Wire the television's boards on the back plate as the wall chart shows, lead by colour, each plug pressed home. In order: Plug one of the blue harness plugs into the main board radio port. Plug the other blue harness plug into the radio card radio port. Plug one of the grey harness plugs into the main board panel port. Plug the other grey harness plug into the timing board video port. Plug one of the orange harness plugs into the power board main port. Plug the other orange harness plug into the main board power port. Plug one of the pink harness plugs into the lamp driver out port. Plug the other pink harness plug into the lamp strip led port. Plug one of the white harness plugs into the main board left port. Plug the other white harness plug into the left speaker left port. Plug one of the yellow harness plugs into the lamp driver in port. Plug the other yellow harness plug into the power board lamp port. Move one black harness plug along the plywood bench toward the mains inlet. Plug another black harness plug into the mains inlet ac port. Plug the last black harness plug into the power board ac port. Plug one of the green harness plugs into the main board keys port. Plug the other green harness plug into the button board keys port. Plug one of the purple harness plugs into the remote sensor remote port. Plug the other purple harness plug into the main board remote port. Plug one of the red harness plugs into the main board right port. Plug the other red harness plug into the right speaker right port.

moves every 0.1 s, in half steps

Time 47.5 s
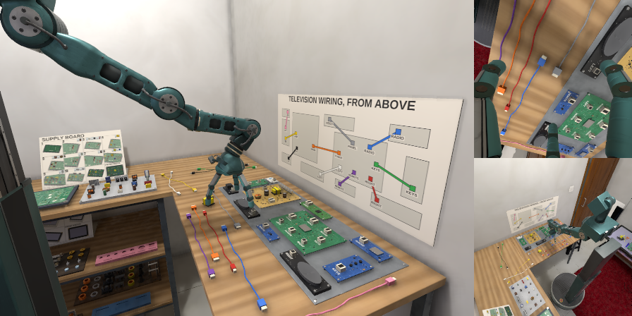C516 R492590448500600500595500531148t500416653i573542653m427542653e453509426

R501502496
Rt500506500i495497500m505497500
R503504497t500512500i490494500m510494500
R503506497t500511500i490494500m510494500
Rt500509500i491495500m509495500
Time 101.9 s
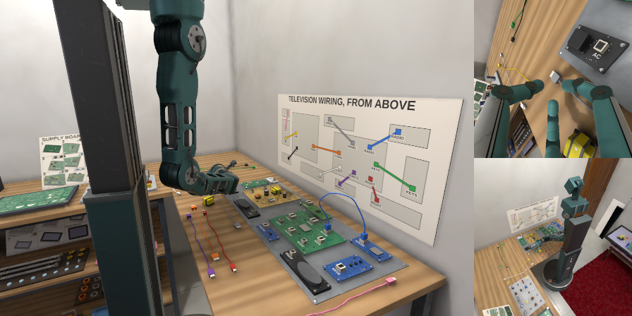C516 R469607517473563573522578441032t500475653i521512652m479512653e452555413

hold
hold
R495500502
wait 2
R493502502
hold
R495504502
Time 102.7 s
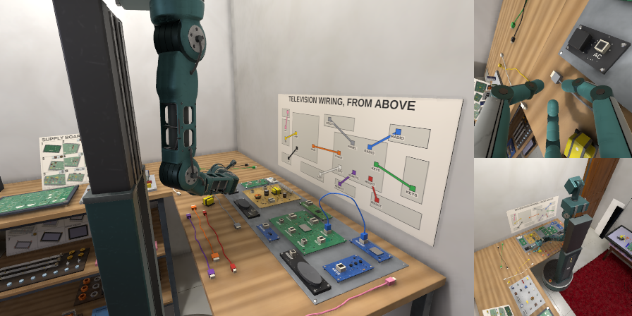C516 R469607517473563573522578441032t500475653i521512652m479512653e452555413

R491510512
R487520523
R483528534
R482534538
R482532536500498500500
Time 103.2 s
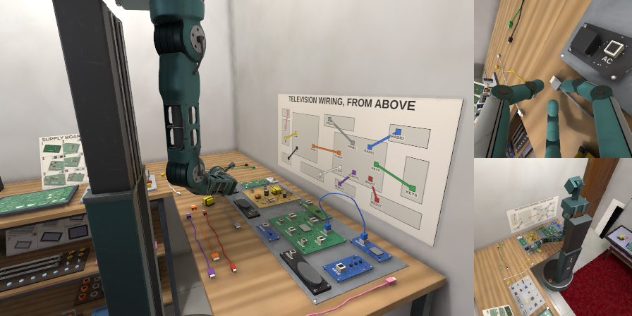C516 R467612523473563573522578441032t500475653i521512652m479512653e456556419

R485526529
R488516521
R489512513
hold
R496502501
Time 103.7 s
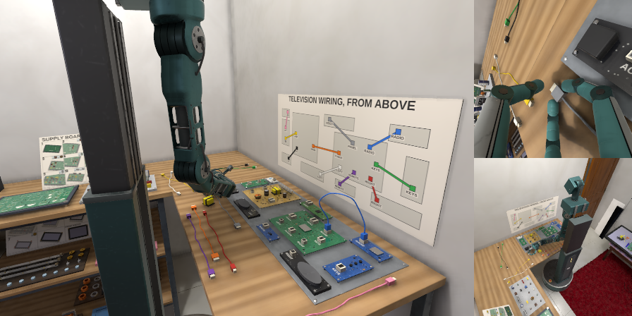C516 R465616528472563572523578441031t500475653i521512652m480512652e459556425

Rm499501500
Ri501500501
Rt500503500i499499501m502499500
Rt500505500i496498500m504498500
Rt500505500i496498500
Rt500505500i495497500m504498500
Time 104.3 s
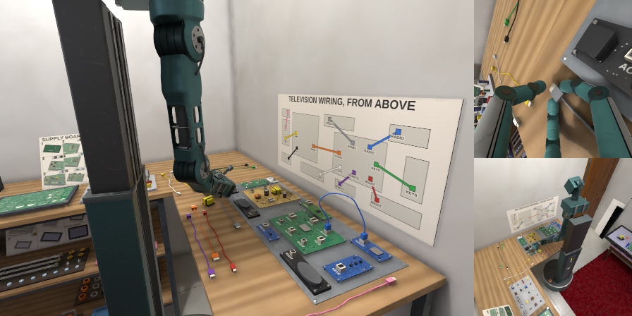C516 R465616528472563572523577441025t500480653i518510653m482510653e459556425

Rt500505500i499500500m501500500
Rt500505500
Rt500505500i501500499
Rt500505500
Rt500505500
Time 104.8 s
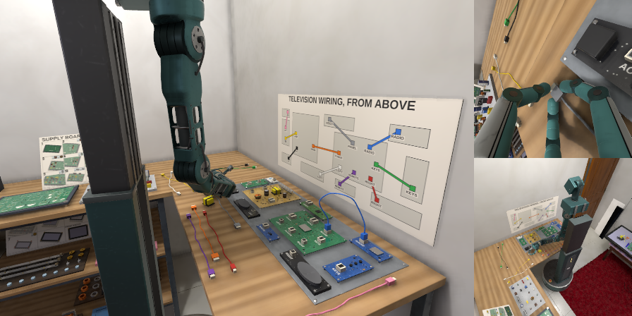C516 R465616528472563572523578441020t500487653i518511653m482510653e459556425

Rt500505500
Rt500505500
Rt500505500
Rt500506496i491495496m510494495
Rt500514490i479488488m522487487
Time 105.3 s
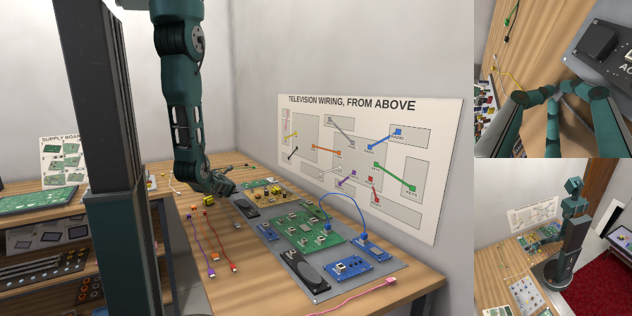C516 R465616528472563572523578441013t500495652i518510652m483510652e459556425

Rt500521483i469482477m532482476
Rt500519485i466480473m533481473
Rt500513490m533481473
Rt500511492
Rt500511493m534481473
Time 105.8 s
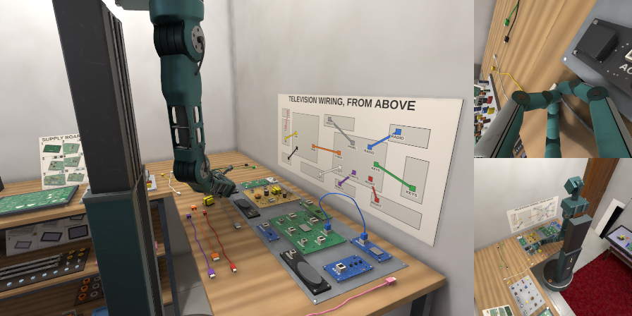C516 R465616528472563572523578441009t500503645i516509651m485508651e459556425

Ri466481473m534481472
Ri466482473m534482472
Rt500492505
Rt500486508
Rt500482509
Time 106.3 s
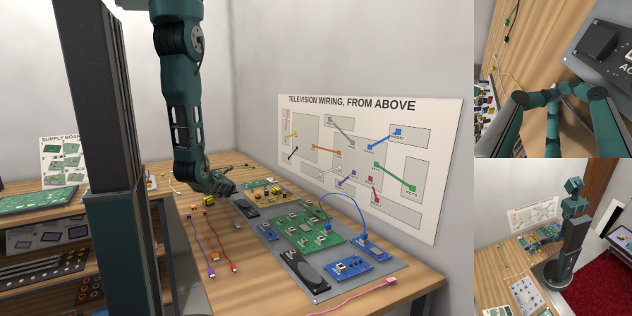C516 R465616528472563572523578441008t500498649i516509651m486508651e459556425

Rt500484507
Rt500499500
Rt500509496
hold
hold
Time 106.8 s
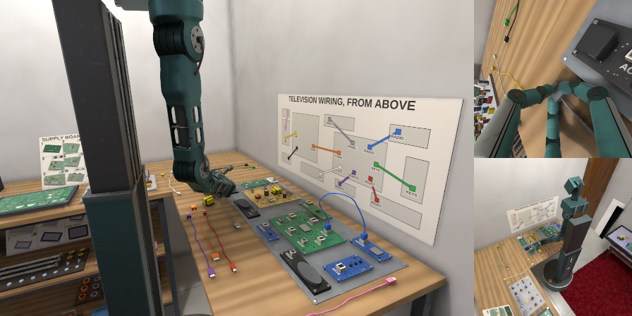C516 R465616528472563572523578441011t500493652i516509651m486508651e459556425

hold
hold
R496486499
R496470499
R501454492501500503500
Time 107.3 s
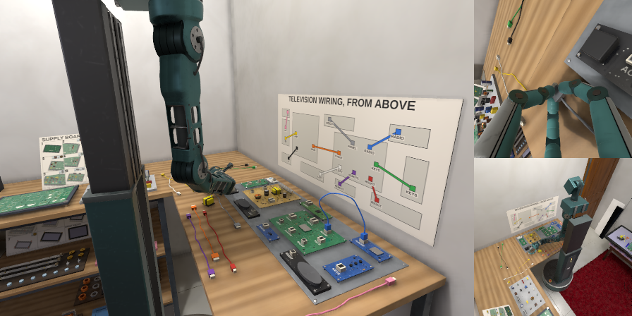C516 R465612528472563572523578441010t500495651i516509651m486508651e458556423

R508442484501500504500
R523432461500500511500
R538428442500500517500
R548426428499500521500
R548424426498500523500
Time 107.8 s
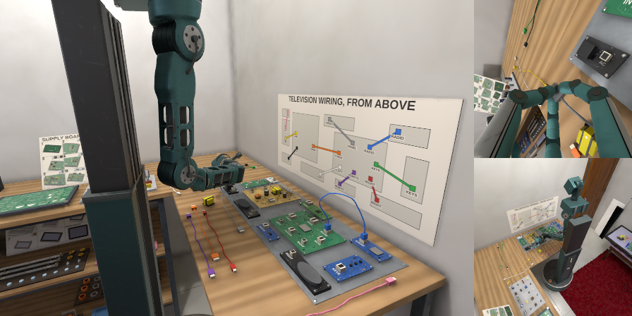C516 R474594516464559572512579441010t500495651i516509651m486508651e451555415

R547426424496500522500
R547426424496500522500
R546426421497502520500
R544426420497504520500
R542428420496506518500
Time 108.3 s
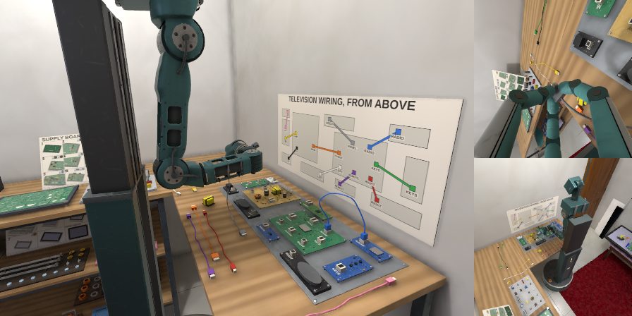C516 R486574496455554571496578438010t500495651i516509651m486508651e445555417

R538428420496510516500
R533428416499516515500
R527430414499520515500
R527430410500526513500
R525432407500530511500
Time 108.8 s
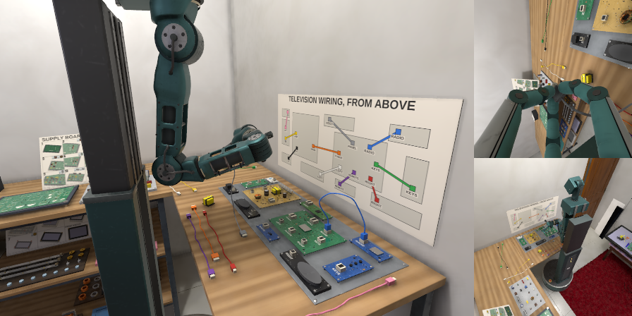C516 R496555475463550578475576440010t500495651i516509651m486508651e443555424

R523434402501536509500
R521436397502538507500
R518436394501542504500
R515440390499542502500
R513446390496544499500
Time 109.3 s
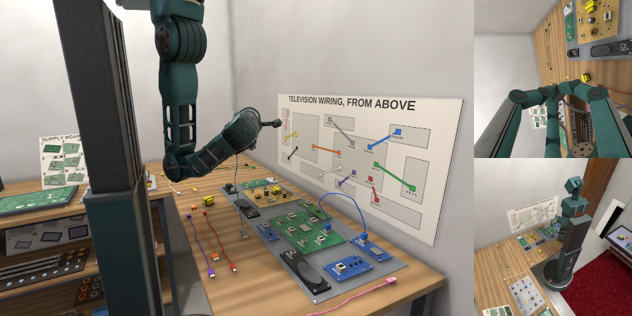C516 R502539450492550586452574453010t500495651i516509651m486508651e449555431

R515456388494544493500
R527476393483538487500
R543500405471530481500
R567528444458512476500
R584552486449496477500
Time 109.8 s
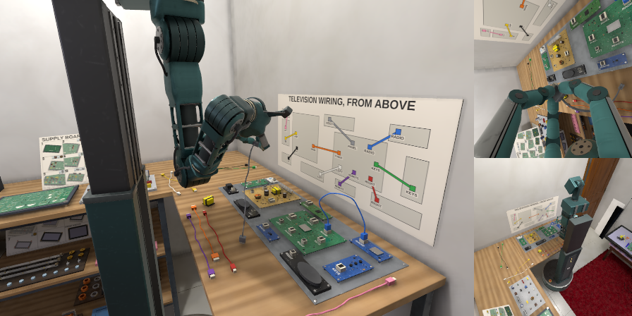C516 R516539430521568571451570448010t500495651i516509651m486508651e460556420

R587566517444484479500
R583572528442478483500
R579576535442474485500
R574580536441472487500
R567582537440472489500
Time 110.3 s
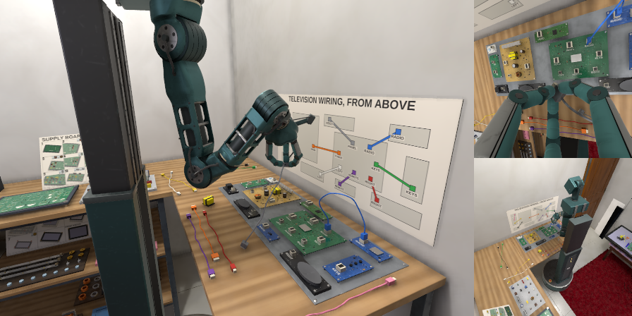C516 R538559437519592533473537411010t500495651i516509651m486508651e468555419

R561586537439470493500
R555586537440468495500
R549586535442466500500
R544584531444466503500
R540584530443466505500
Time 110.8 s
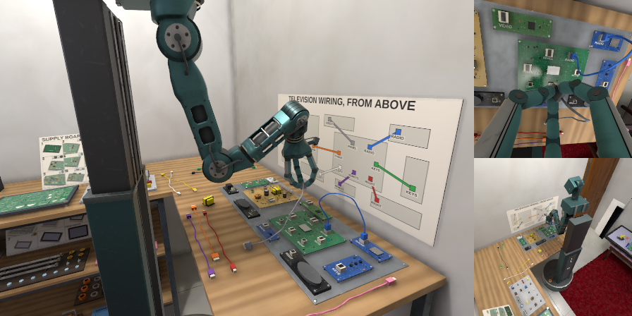C516 R551581444516598487500487401010t500495651i516509651m486508651e478554425

R538584529442464507500
R536582530442464507500
R530578528444466507500
R525572524450468507500
R515566516464476504500
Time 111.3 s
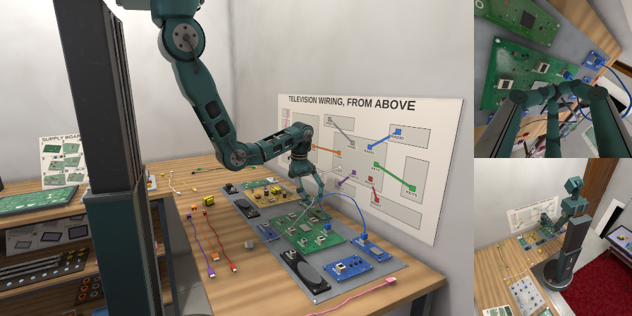C516 R561600450519583447528444422010t500495651i516509651m486508651e488549436

R505560508480486501500
R497548501
R496532499500498500500
R494516498
R496506499
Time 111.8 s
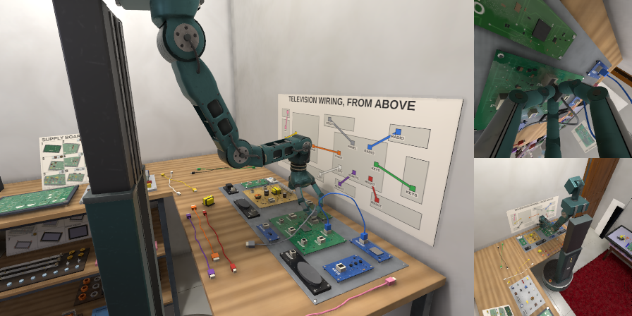C516 R561609450521580443532440427010t500495651i516509651m486508651e490548439

hold
hold
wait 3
R497500497
hold
hold
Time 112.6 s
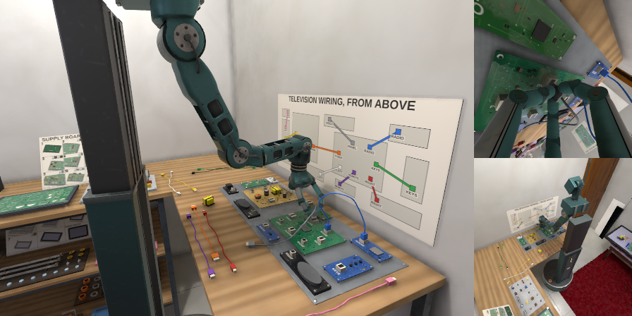C516 R562609450521580444532440427010t500495651i516509651m486508651e490548439

hold
R497500497
R497504497502498501500
hold
R497506497504500501500
hold
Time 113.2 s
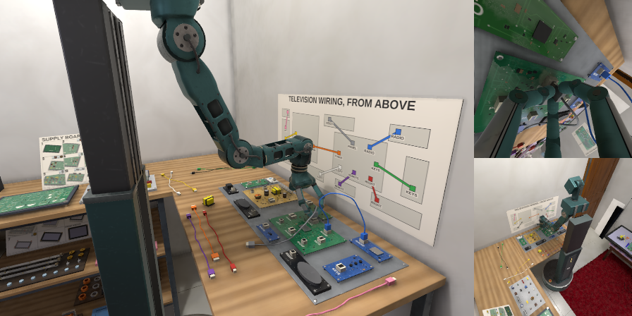C516 R562610450520581445532442426010t500495651i516509651m486508651e490548439

R496504499
R494506498
R494506498
hold
hold
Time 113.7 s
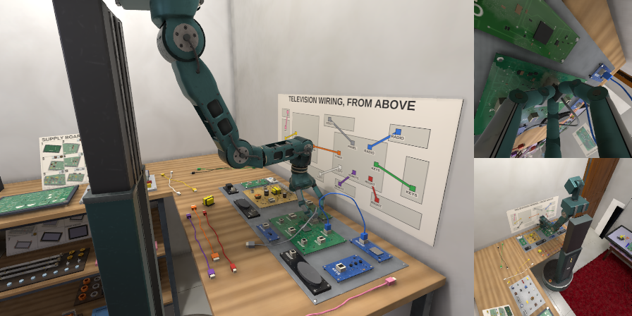C516 R562611450520581445532442426010t500495651i516509651m486508651e491548439

R496504499
R495508496502500501500
R496512494504500501500
R496514494504500501500
R498516495506500502500
R498518493
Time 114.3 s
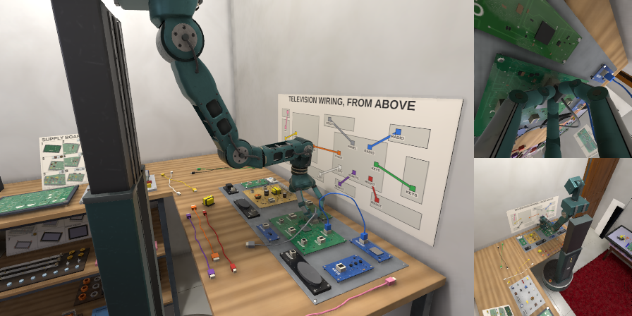C516 R562612449520582447532443424010t500495651i516509651m486508650e491548438

R498518493505500504500t500502499
R498518493t500501500
R498516493504500501500
Rt500498501
Rt500497502
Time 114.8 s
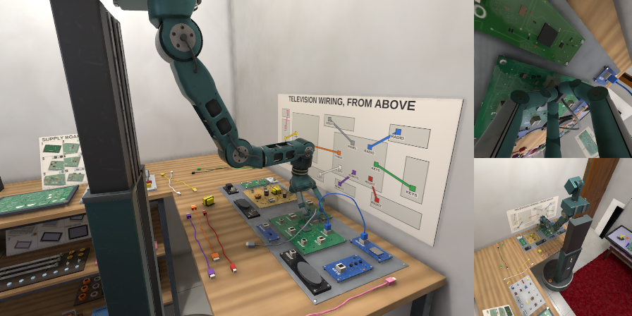C516 R562613450519583448533445423007t500499648i516509651m486508650e492548438

R499516491t500495503
hold
Rt500498501i472484480m528484480
R498512493t500499500i488493494m512493494
R498506495i500500501m500500501
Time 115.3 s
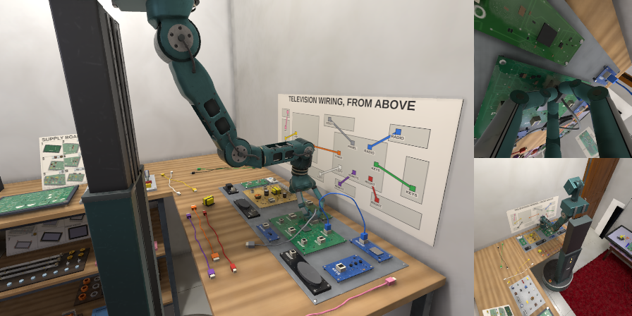C516 R562613450520583448533445423008t500499648i517510651m486508651e492548437

R497504497500500500500t500499500i501500500m499500500
R497500497t500498500m499500499
R497496497t500497500i501501499m499500499
R497492497t500492502i504502500m497502500
R493486502t500477503i510506501m490506501
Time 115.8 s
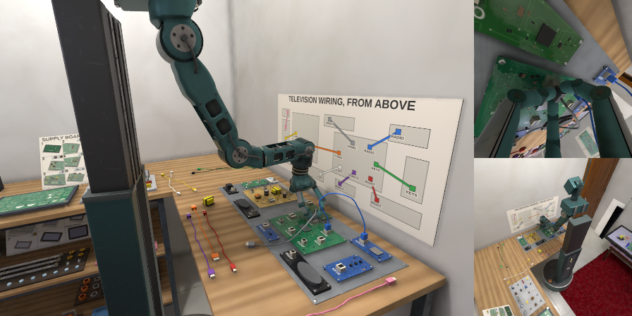C516 R562613450519583448533445423015t500495648i519511651m482510651e491548438

R490480509t500478503i509505501m489506501
R485470518t500482503i505503501m493504501
R483458524t500495501i500500501m499501500
R483444528t500500501i497498500m503498500
R485436529i496498500m504498500
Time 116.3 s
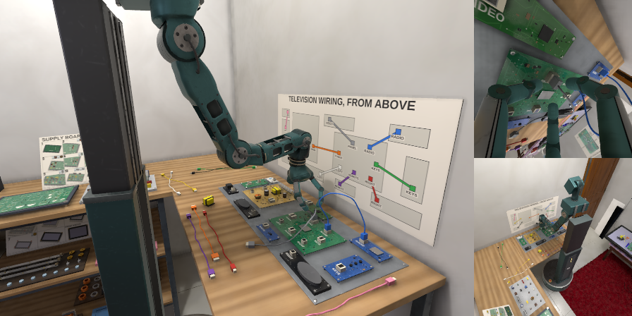C516 R560604454520583448533445423041t500473652i526515653m474515652e490548439

R488436526i496498500m504498500
R490444522500500500500
R491452514499494497500
R487460506496486492500
R485474495493470485500
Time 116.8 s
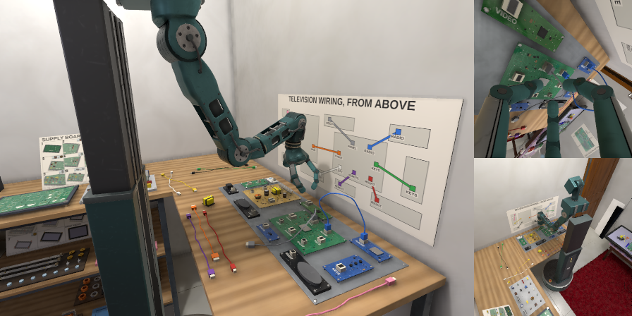C516 R558589459524582449535443425035t500474652i522513653m478513652e489548442

R481486487491454478500
R480492480490444475500
R481492476489440479500
R481494472487440484500
R481496472485438488500
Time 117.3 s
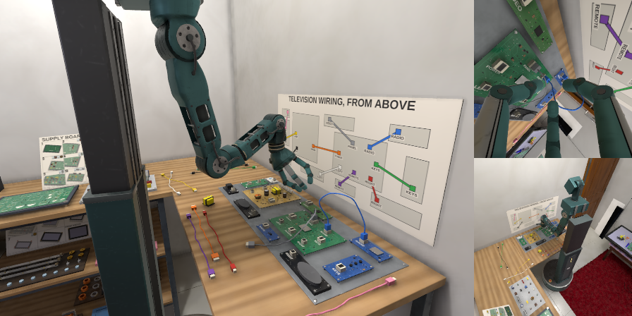C516 R555586455560571463553430452035t500474652i522513653m478513652e472554432

R481498472482438491500
R480498473481438495500
R478498473479438499500
R478498473478438501500
R479500471476438502500
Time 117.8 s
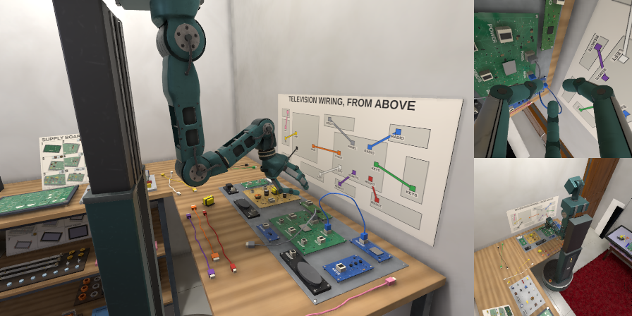C516 R551584449576565491565424498035t500474652i522513653m478513652e458556423

R481500472476438502500
R481500472477440504500
R480498473475440504500
R478500473475440506500
R478500473474440507500
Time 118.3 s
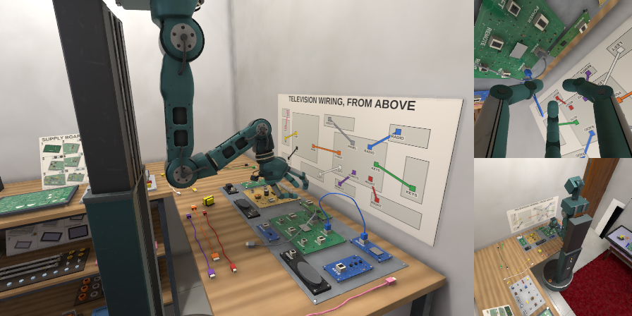C516 R547584443571568518554431548035t500474652i522513653m478513652e451556421

R479500471473440509500
R480498473473442509500
R482498474472442511500
R480500473472442513500
R480500473474440514500
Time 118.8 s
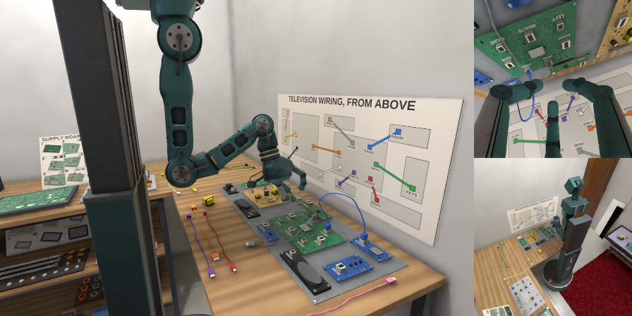C516 R542583436549581533525451584035t500474652i522513653m478513652e452556422

R479500475473442516500
R481502476473442516500
R481502476474442518500
R479504475473444520500
R478506479473444522500
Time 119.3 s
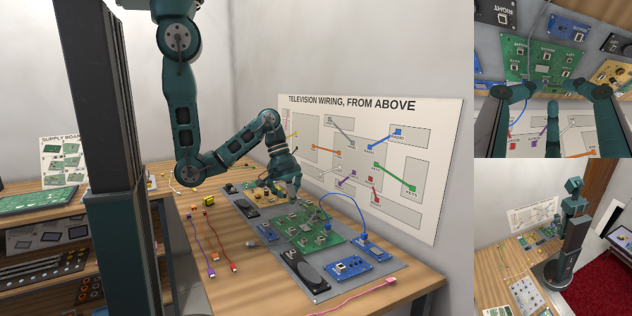C516 R537583430519593530483473595035t500474652i522513653m478513652e459556423

R479512482473444526500
R479516482476446530500
R479522482477450534500
R480528484476452536500
R479540488478456543500
